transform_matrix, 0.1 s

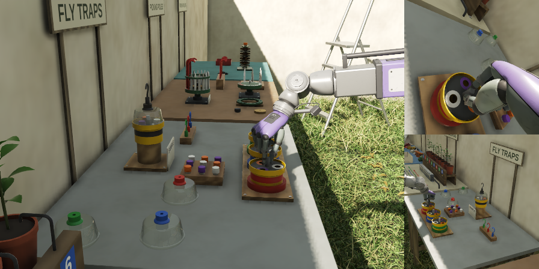R 676 -59 91, 2 -2 -100, 79 61 0, 0, tips 17 42 121, 16 64 123, 7 33 71, -8 29 64, -17 31 56. Base. Camera 821 1067 521, 4 -95 -30, -100 -4 0
matrix: -0.610 0.792 0.021 0.676 0.792 0.611 -0.022 -0.059 -0.030 0.003 -1.000 0.091; gripper: 0.000; thumb: 0.017 0.042 0.121; index: 0.016 0.064 0.123; middle: 0.007 0.033 0.071; ring: -0.008 0.029 0.064; little: -0.017 0.031 0.056
base: 0.000 0.000 0.000

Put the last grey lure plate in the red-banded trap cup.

matrix: -0.610 0.792 0.031 0.675 0.792 0.611 -0.016 -0.060 -0.031 0.015 -0.999 0.089; thumb: 0.019 0.057 0.114; index: 0.018 0.049 0.119; middle: 0.007 0.033 0.070; ring: -0.008 0.029 0.063; little: -0.016 0.031 0.057
